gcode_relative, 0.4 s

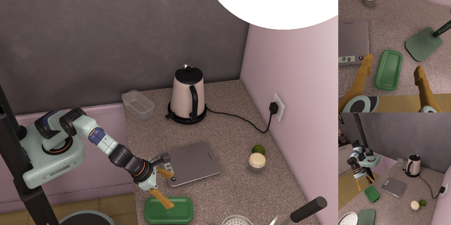R 277 -445 148, 51 -35 -79, -56 -83 0, 100. Camera -62 -942 1080, 41 59 -70, 82 -57 0

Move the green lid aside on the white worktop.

G91 G1 X0.1 Y-0.2 Z-33.0
